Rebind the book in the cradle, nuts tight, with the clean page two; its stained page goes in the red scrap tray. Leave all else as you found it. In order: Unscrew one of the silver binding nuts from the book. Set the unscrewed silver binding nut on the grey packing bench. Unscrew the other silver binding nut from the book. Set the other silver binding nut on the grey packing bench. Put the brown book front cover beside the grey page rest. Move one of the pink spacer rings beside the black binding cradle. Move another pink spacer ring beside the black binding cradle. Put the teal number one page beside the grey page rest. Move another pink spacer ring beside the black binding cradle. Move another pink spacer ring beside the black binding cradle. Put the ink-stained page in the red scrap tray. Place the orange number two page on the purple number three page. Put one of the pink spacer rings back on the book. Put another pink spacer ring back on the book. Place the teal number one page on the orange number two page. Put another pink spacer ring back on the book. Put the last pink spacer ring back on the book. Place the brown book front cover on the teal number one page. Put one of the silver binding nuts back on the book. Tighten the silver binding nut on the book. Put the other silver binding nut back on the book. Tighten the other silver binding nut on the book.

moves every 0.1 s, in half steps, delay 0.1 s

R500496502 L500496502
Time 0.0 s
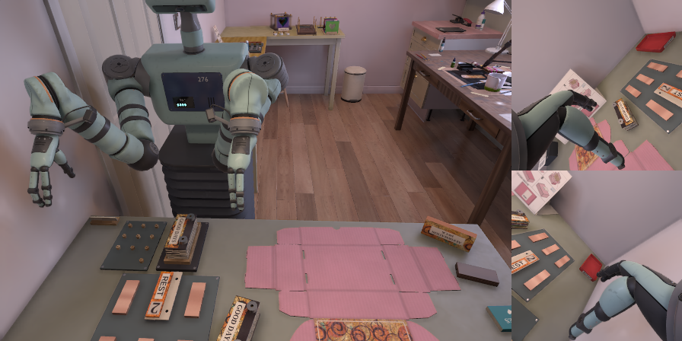C534 R390602386500600500495500400081t513490603i518589604m503590605e415616443 L488600379500600500505500600081t513510603i518411604m503410605e477616439

B500500502
B500501508
B500503517
B500505525
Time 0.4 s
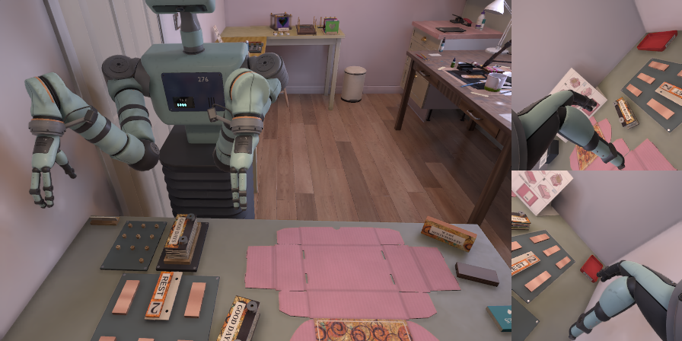C534 R393602384500600500497500400081t513490603i518589604m503590605e417616442 L492600380500600500502500600081t513510603i518411604m503410605e480616440

B500506533
B501507540
B501508547
B500509554
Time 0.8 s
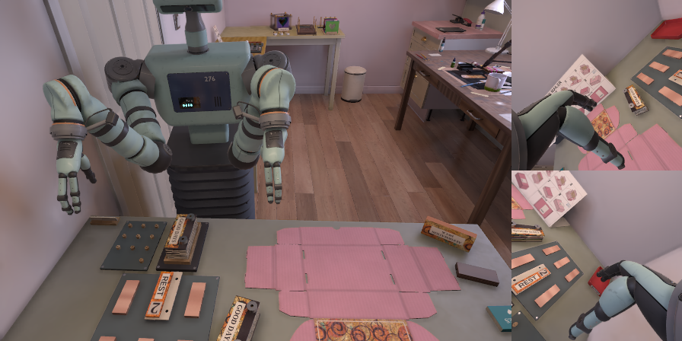C534 R412602378500600500509500400081t513490603i518589604m503590605e429616438 L511600386500600500490500600081t513510603i518411604m503410605e491616444

B500510561
B500511566
B500512570
B500513574
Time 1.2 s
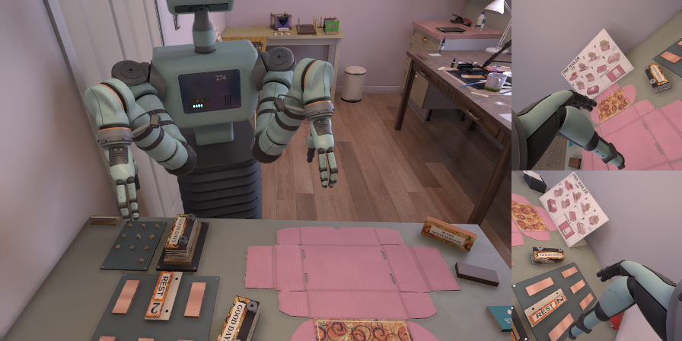C534 R444602374500600500529500404081t513490603i518589604m503590605e449616436 L539600401500600500471500596081t513510603i518411604m503410605e509616453

B500514577
B500514580
B501514581
B501514582
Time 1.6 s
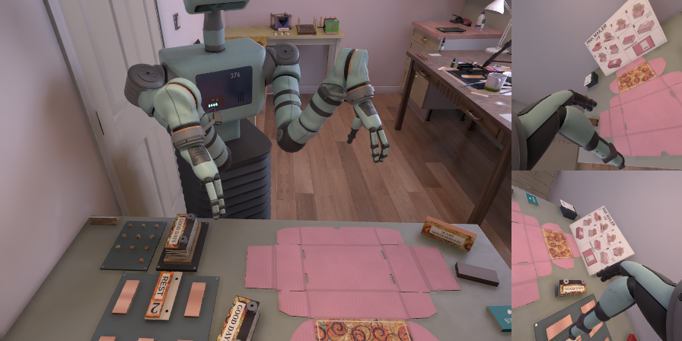C534 R485602377500600500551500414081t513490603i518589604m503590605e474616438 L570600426500600500449500586081t513510603i518411604m503410605e527616469

B500514582
B499513580
B500513578
B500513575
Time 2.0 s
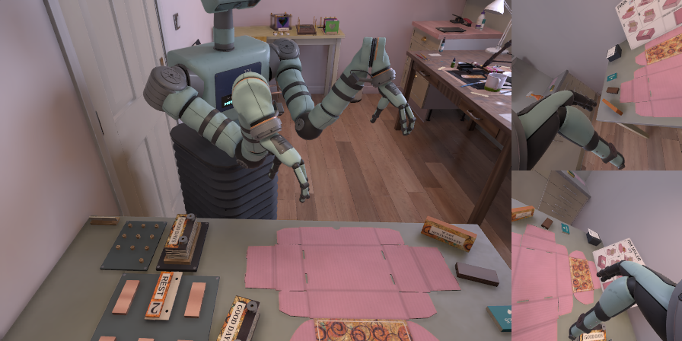C534 R523602389500600500571500429081t513490603i518589604m503590605e497616446 L594600458500600500429500571081t513510603i518411604m503410605e541616490

B500513572
L498498502 B500512567
B501510562
B501509556
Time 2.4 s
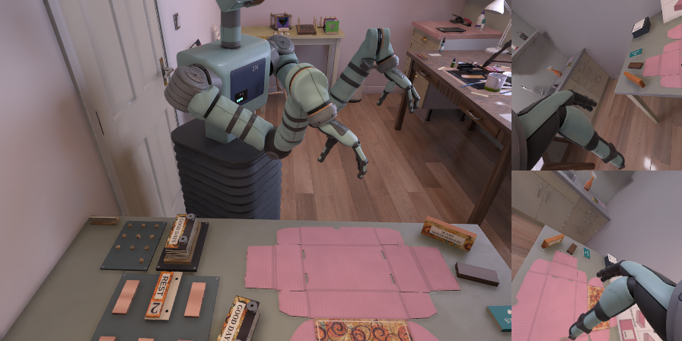C534 R552602407500600500584500445081t513490603i518589604m503590605e515616457 L607600490500600500416500554081t513510603i518411604m503410605e549616509

B500509550
B500508543
B500506536
B500504528
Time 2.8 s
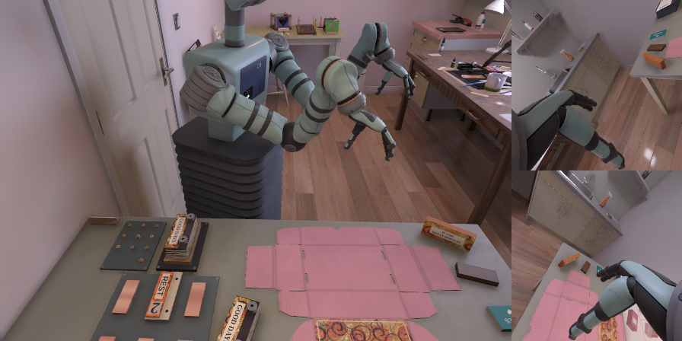C534 R569602422500600500590500457081t513490603i518589604m503590605e526616467 L612600511500600500409500542081t513510603i518411604m503410605e552616523

R496498498 B500503520
B500502512
hold
hold
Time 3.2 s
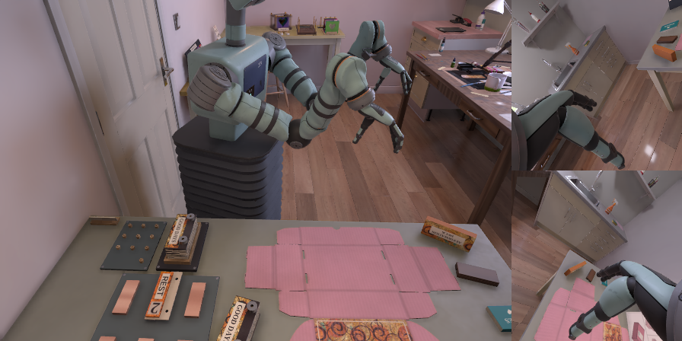C534 R573602427500600500592500461081t513490603i518589604m503590605e528616470 L613600518500600500408500538081t513510603i518411604m503410605e553616527

B500500500
R498498500 L498498500
Re492502492 Le502502512
R498498502e486502490 L498498502e500500520
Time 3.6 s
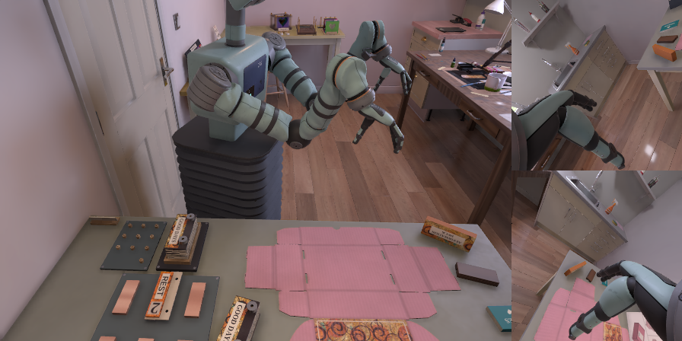C534 R574602427500600500592500461081t513490603i518589604m503590605e528616470 L613600517500600500408500538081t513510603i518411604m503410605e553616528

Re480502486 L496498502e498500526
Re476502484 Le497500532
Re472498483 Le497498538
R498500500e466496481 Le495494542
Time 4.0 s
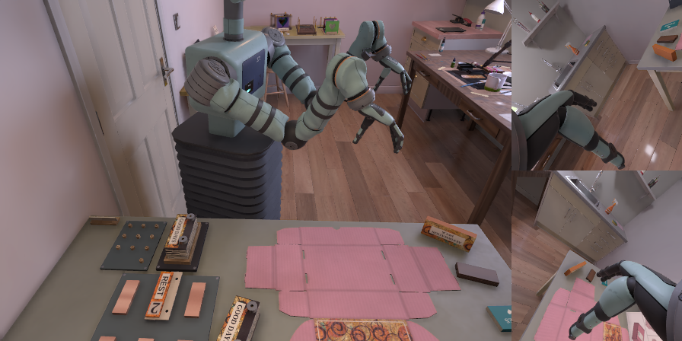C534 R573602427500600500592500461081t513490603i518589604m503590605e523615467 L613600517500600500408500538081t513510603i518411604m503410605e552616533

Re464494479 Le493492544
Re462492479 Le491490544
Re462490481 Le491486542
Re464486483 Le491484542
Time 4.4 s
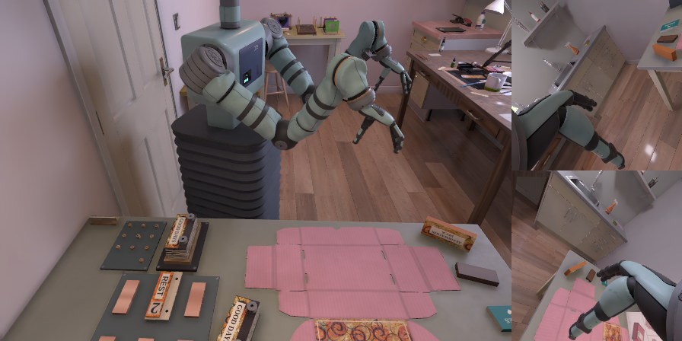C534 R573602427500600500592500461081t513490603i518589604m503590605e516613464 L613600517500600500408500538081t513510603i518411604m503410605e550613542

Re464486483 Le489482540
R498498502e466482483 Le489480538
Re468482485 Le489480534
Re472484487 Le491480528
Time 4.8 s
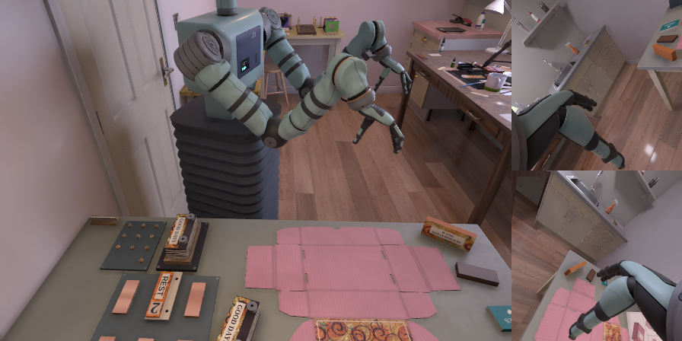C534 R573602427500600500592500461081t513490603i518589604m503590605e508610461 L613600517500600500408500538081t513510603i518411604m503410605e547609550

R496496500e478484492 Le492482522
Re484486494 L498496502e494486518
Re488490494 Le498488514
hold
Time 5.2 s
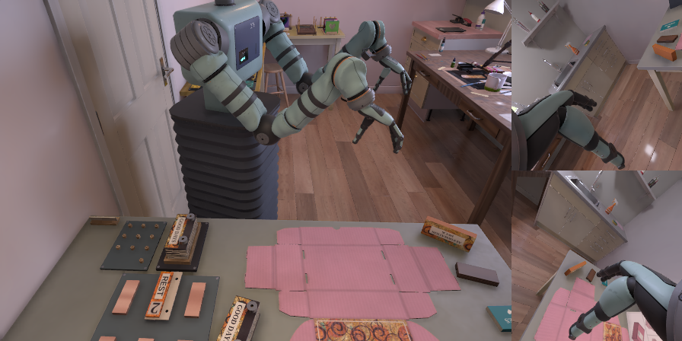C534 R573602427500600500592500461081t513490603i518589604m503590605e504607460 L613600517500600500408500538081t513510603i518411604m503410605e545606554

hold
hold
hold
hold
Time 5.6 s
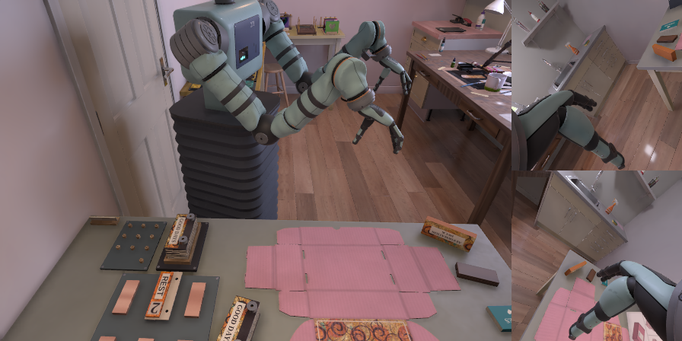C534 R573602427500600500592500461081t513490603i518589604m503590605e504607460 L613600517500600500408500538081t513510603i518411604m503410605e545606554

R498494502
hold
Ri501500500m501500500
Ri502500500
Rm502500500
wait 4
R498498500
R492506496502500500500
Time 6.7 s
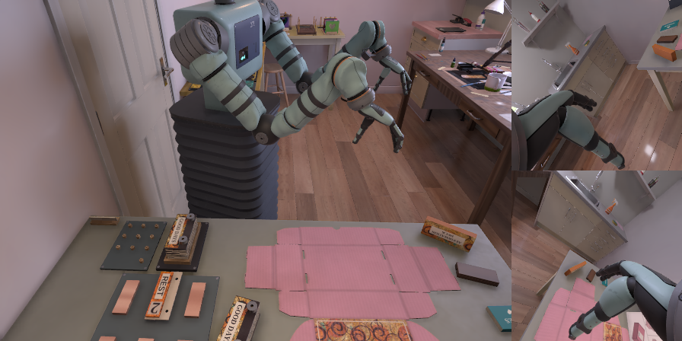C534 R573602427500600500592500461081t513490603i520589604m505590605e504607460 L613600517500600500408500538081t513510603i518411604m503410605e545606554

R480526488506502500500
R462552475510502500500
R443576465512504500500
R421594457516508500500e412544488
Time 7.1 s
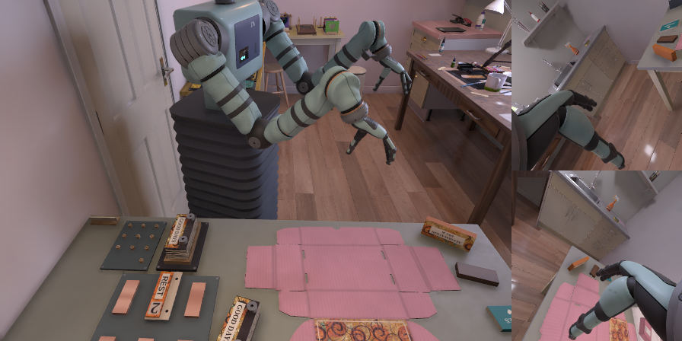C534 R566613422500600507591503460081t513490603i520589604m505590605e495613459 L613600517500600500408500539081t513510603i518411604m503410605e545606554

R395604450516510498500e390546490
R371608446514512498500e372544496
R347606445512514498500e358538503
R327596449510518498500e344526509
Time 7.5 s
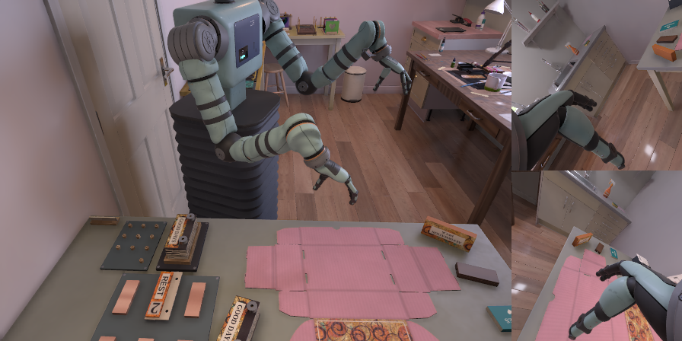C534 R539637411503598518588506452081t513490603i520589604m506590605e468622459 L613600517500600500408500539081t513510603i518411604m503410605e545605554

R311578453504520498500e336510517
R301554456498518500500e334492525
R299530464494518502500e335472529
R306508472490516504500e343454533
